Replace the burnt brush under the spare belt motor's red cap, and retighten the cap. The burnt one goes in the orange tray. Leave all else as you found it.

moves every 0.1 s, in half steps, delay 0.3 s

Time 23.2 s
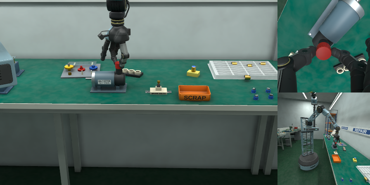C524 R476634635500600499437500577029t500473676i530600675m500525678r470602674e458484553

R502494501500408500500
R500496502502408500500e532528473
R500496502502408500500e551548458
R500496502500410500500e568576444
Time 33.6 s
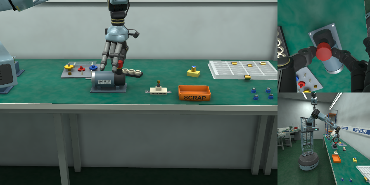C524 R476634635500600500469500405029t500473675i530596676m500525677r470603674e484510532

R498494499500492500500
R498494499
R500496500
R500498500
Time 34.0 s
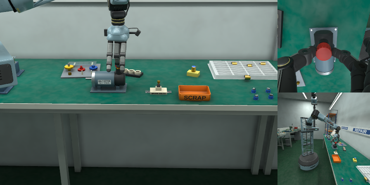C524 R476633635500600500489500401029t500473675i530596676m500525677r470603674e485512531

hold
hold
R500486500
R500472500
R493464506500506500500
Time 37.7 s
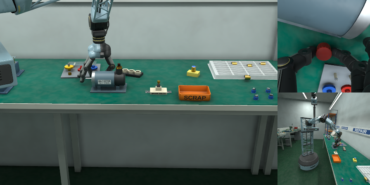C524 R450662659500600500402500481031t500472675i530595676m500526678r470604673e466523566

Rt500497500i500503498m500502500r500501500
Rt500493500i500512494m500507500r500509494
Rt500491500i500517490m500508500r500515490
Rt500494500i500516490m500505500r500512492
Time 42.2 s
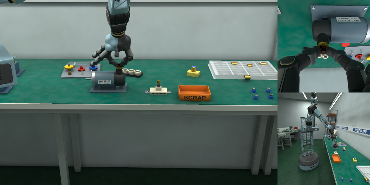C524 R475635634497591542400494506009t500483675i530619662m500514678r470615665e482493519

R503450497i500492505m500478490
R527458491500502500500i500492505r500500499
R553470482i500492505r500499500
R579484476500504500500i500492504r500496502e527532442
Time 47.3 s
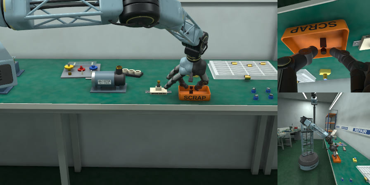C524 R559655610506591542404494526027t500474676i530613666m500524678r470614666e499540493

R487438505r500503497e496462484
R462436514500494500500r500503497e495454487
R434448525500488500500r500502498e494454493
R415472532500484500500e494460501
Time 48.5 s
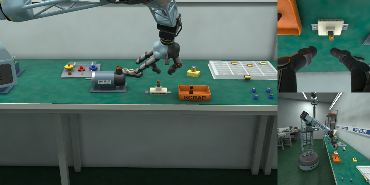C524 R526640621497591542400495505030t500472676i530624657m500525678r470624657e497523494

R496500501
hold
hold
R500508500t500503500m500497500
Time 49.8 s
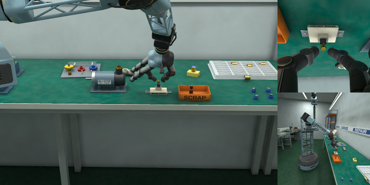C524 R522652623497591542400494504012t500480674i530620660m500515675r470621660e497529498

Rt500513495i500493506m500481492r500493506
Rt500499501i500500499m500502501r500501499
Rt500503499i500501499m500496499r500501499
Rt500508497i500497502m500487495r500496503
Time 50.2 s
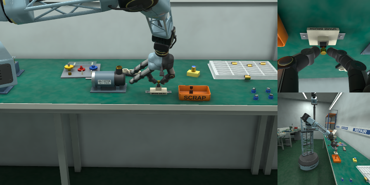C524 R522653623497591542400495504013t500480675i530624657m500516677r470623658e497529498

Rt500513495i500492506m500479491r500492506
Rm500481491r500492506
Rt500514495i500492506m500481492r500492506
R500488500i500492505r500492505
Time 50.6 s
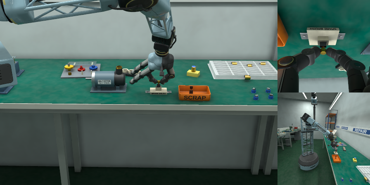C524 R522653623497591542400495504010t500481675i530622659m500514677r470621660e497529498

R498474500i500492505r500492505
R498456499i500492505m500480491r500492505e499482486
R498442499i500492505r500492505e496472484
R501426498i500492505r500492505
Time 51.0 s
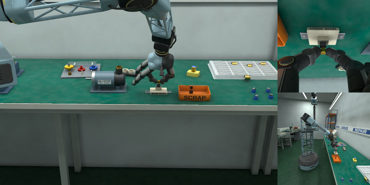C524 R522652623497591542400495504008t500482675i530611667m500513677r470611668e497529498

R496412501i500491504r500493503
R481410505
R465418509
R440442517500502502500i500499501r500498501e483444506
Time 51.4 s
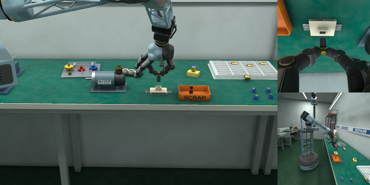C524 R522640622497591542400495504008t500482675i530601673m500513677r470601674e496521495

R419468522e482448519
R405490526e481452532
R403498526498500500500e477452541
R405500526e474454546
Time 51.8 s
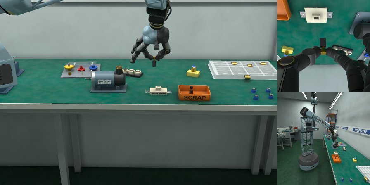C524 R512622625497591542400494505008t500482675i530595676m500513677r470596676e492505495

R407500523500500500500e473456548
R415500521e474460544
R428502518e476466543
R446508516e482478535
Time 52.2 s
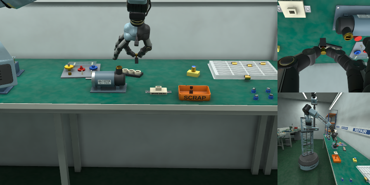C524 R492622630497591542400494506008t500482675i530595676m500513677r470595676e486494505

R461518510e489492532
R481520505500502500500e495502522
R494518501e500506510
R498510500e501506504
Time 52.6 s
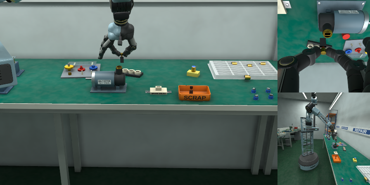C524 R478622634497591542400495506008t500482675i530595676m500513677r470595676e482489512

Re500502502
hold
hold
hold
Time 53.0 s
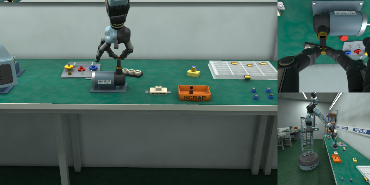C524 R476626634498591542400495507008t500482675i530595676m500513677r470595676e481489515

R500502500500502500500
R500504500502504500500
R500506500502506500500
R500508498
R500510498
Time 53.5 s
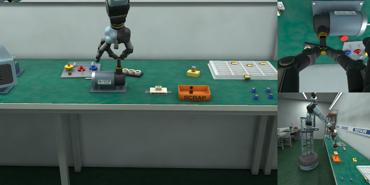C524 R475626634498591542400495507008t500482675i530595676m500513677r470595676e481489516

R500510500
R500508502
R500506500
R500504498
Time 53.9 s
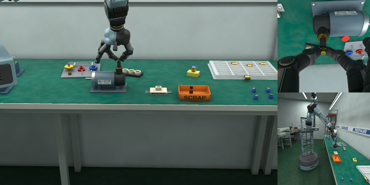C524 R476628634499590543401495510008t500482675i530595676m500513677r470595676e480488518

hold
hold
R500512500
R500522500t500509496m500485493
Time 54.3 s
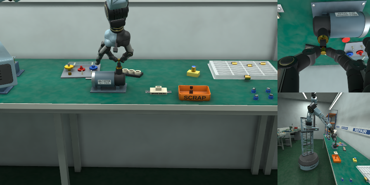C524 R476630634499590543401495509008t500482675i530595676m500513677r470595676e480488518

R500526500t500503499m500495498
R500520500t500499500m500501500
R500510500
Rt500499500
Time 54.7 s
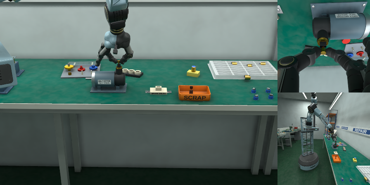C524 R475633634499590543401494509008t500482675i530595676m500514677r470595676e480490521

Rt500499500m500500499
Rt500497500m500502500
R500500500t500493500i500510495m500508500r500510495
Rt500493500i500517491m500508501r500519490
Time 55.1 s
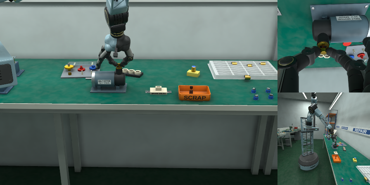C524 R475635634499590543401495509012t500481675i530595676m500516677r470595676e480491522

Rt500496501i500519489r500523486
R500498500i500515490
R500486500t500496500i500511492m500505500r500509493
R498472500t500493500i500509493m500508500r500507494
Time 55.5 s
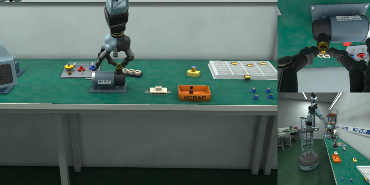C524 R475635634499590543401495509025t500474675i530607670m500522677r470609670e480491522

R486460512498498500500t500490500i500507494m500510500r500505495
R472458528494496500500t500490500m500509500r500503497
R453474549487492499500r500504496
R437490567483488498500r500503497e485520572
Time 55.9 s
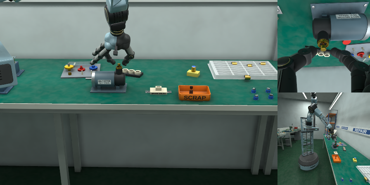C524 R475632635499590543401495509033t500471676i530620661m500527678r470621660e479489520

R430504573476486496500r500503497e480532592
R432512573472484495500
R441528562472482495500r500503497
R453544551472480497500r500503497
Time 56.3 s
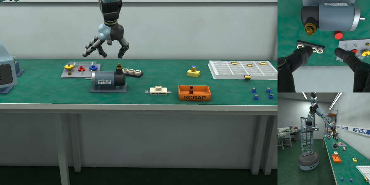C524 R464626646498594533400497503051t500462676i530624657m500536678r470620661e476492533

R468560535474482496500r500503497
R481568521479486497500r500503497
R490564511485490498500r500503497
R499552502489494497500e492546533
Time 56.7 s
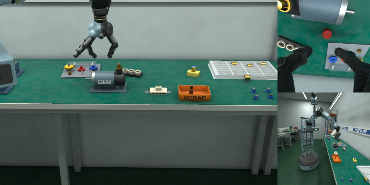C524 R453632657498599515400499491052t500461676i530624657m500536678r470618663e471501550

R500536500r500505496e497532519
R502522500498498499500r500506495e497516511
R500510500r500505496e498506507
Rr500505496
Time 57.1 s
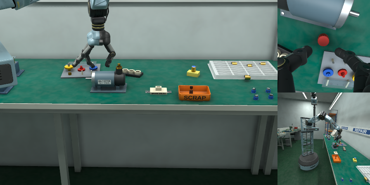C524 R450646659499600501402499482052t500461676i530624657m500536678r470616665e467513562

Rr500505496
Rr500505496
R500502500t500502500m500499500
R500510498m500497500r500501499
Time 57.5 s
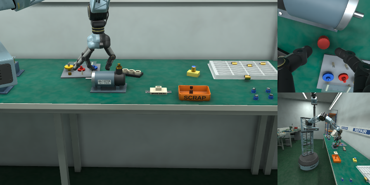C524 R450649660500600500402500481052t500461676i530624657m500536678r470621661e467515564

R500520498t500506499i500497502m500491499r500498501
R500530498t500501500i500500499m500499500r500502498
R500538500i500501499r500504496
R500540500r500503497
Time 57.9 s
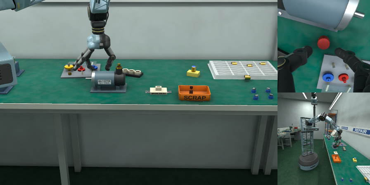C524 R450650659500600500402500481049t500463676i530624657m500534678r470623659e467517564

R502534500t500501500m500499500r500504496
R501524498t500505500m500494500
R500516498t500509500m500491500
R500508500t500511500m500490500
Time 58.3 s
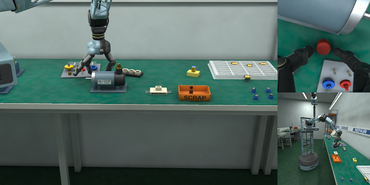C524 R450658659500600500402500481047t500464676i530625657m500534678r470620661e466522566

Rt500506499i500498502m500492498r500504496
Rt500513495i500494505m500479492r500501499
Rt500521491i500493506m500466484r500497502
Rt500524490i500492506m500464483r500495504
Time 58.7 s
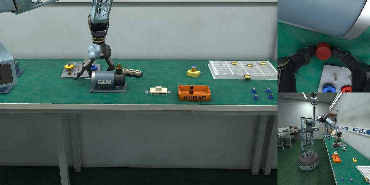C524 R450662659500600500402500481033t500471676i530625657m500526678r470620661e466523567

Rt500524490i500492506m500463483r500494504
R500496500t500524491i500492506r500496502
R500486500i500492505r500498501
R500470500i500492505r500501499e504486491
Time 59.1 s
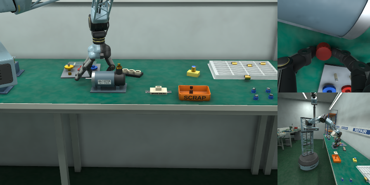C524 R450662659500600500402500481029t500473675i530618663m500525677r470613666e466523567

R500450498500496500500i500492505e504472484
R500434498500490500500i500492505e504464483
R500420498500480500500i500493504r500505497
R500414498498470500500
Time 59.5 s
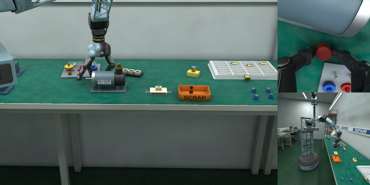C524 R450657659500600501402500481029t500473675i530607670m500525677r470603673e467519565

R503418497498466500500
R507428494500464500500i500498501
R512442489500464500500
R518454481500464500500e518486467
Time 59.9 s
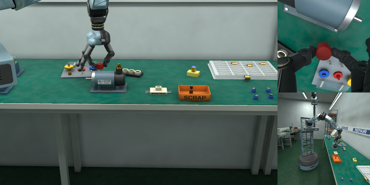C524 R450642659500600500405500467029t500473675i530600675m500525677r470606672e467512561

R527466475500464500500
R535476467498466500500
R540484461498466500500
R547492455500464500500
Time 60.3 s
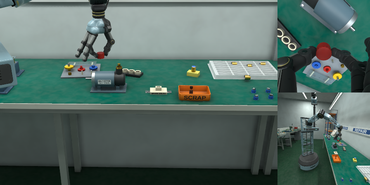C524 R453629657500600501418500443029t500473675i530598675m500525677r470608670e470505555

R555498447500464500500
R560500442500466500500e534506440
R558502444500468500500e534510438
R553508450500474502500
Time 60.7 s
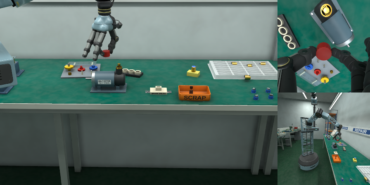C524 R463625647500600500439500421029t500473675i530598675m500525677r470608670e477504542

R535524467500484500500
R516538483
R503536497
R500524500
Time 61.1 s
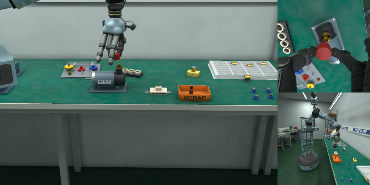C524 R474626637500600500456500410029t500473675i530598675m500525677r470608670e482505533

R500510500
hold
R500500500
hold
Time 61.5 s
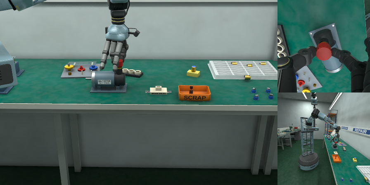C524 R476632635500600500459500409029t500473675i530598675m500525677r470608670e483508532

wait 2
R500502500
R500506500
R500506500
R500504500500504500500
R500502500500526500500
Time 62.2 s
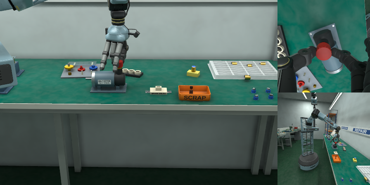C524 R476633635500600500458500409029t500473675i530598675m500525677r470608670e483509533

R502500500500550500500e495490505
R500500500500570500500
R500500500500580500500
R500500500500584500500e484476512
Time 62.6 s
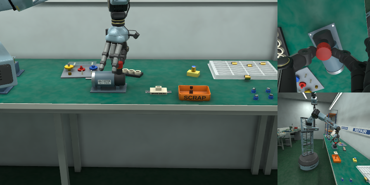C524 R476634635500600500451500413029t500473675i530598675m500525677r470608670e483509533

R500500500500586500500e476464518
R500500500500588500500e451436541
R500500502500590500500e444434547
R502500501500590500500
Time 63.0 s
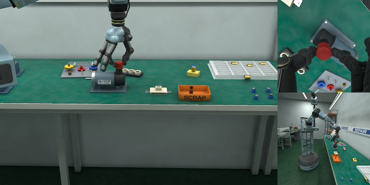C524 R476634635500600500412500453029t500473675i530598675m500525677r470608670e480504536

R502500500500590500500
R502500500500590498500
R502500501500592498500
R502500501500594500500
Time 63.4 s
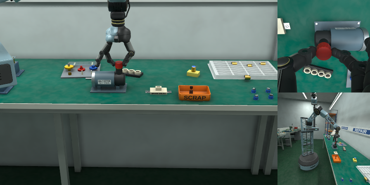C524 R476634635499600500403499526029t500474675i530598675m500525677r470608670e469491545

R504500501498594500500
R504500501498594500500e469482526
R504500499500596500500
R504500499500598500500
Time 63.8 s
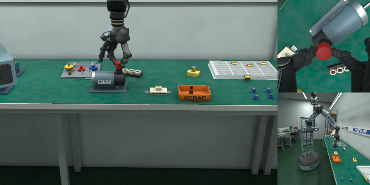C524 R476634635500600501436500577029t500473675i530598675m500525677r470608670e463487549

R504500499498598500500
R504500499498598500500
R504500499500600500500
R503500497498602500500e462488528
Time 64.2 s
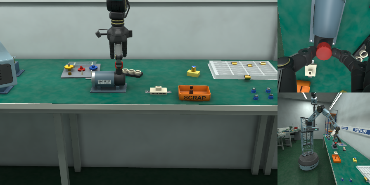C524 R476634635500600501503499600029t500473675i530598675m500525677r470608670e456482555

R503500497498604500500
R503500497498604500500
R503500497498604500500
R503500497498604500500
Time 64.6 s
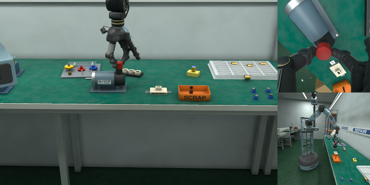C524 R476634635500600500570500571029t500473675i530598675m500525677r470608670e447479561

R503500495498604500500
R503500495498604500500e463500526
R501500496500604500500
R501500496500604500500
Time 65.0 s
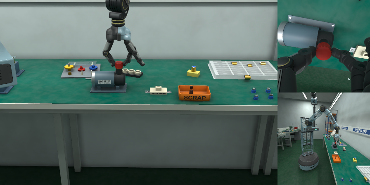C524 R476634635500600500600500490029t500473675i530598675m500524677r470608670e435477570

R501500498499604502500
R501502498499604502500
R501502498500604500500
R501500498500604500500
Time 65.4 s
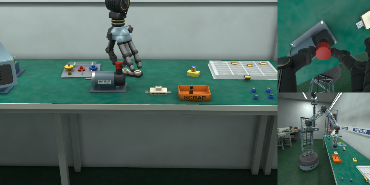C524 R477634635500600500571500429029t500472675i530598675m500524677r470608670e429478574

R501500498498602500500
R502500500498588500500
R502500500500570500500t500520493i500499500m500471488
R502500500500546500500t500508498m500488497
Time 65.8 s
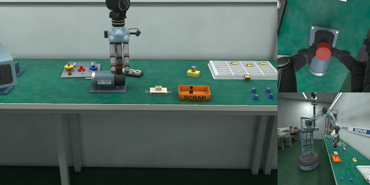C524 R477634635500600500499500400029t500472675i530598675m500524677r470608670e419479580

R502500500500524500500t500499500i500501500m500499500
Ri500501500m500500499
R501502498500498500500t500499500m500499500
R501502498500474500500t500499500m500499500
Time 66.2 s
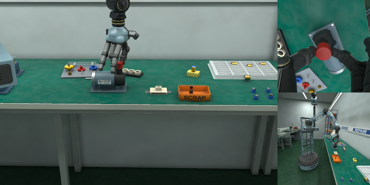C524 R476634635500600500448500414030t500472675i530597676m500525677r470608670e412482585

R500500500500448500500t500497500m500501500
R500500500502422500500t500493500i500507496m500505500r500505497e537486474
R498500500502404500500t500492500i500515491m500507500r500507495
R500500498500396500500t500496500i500516490
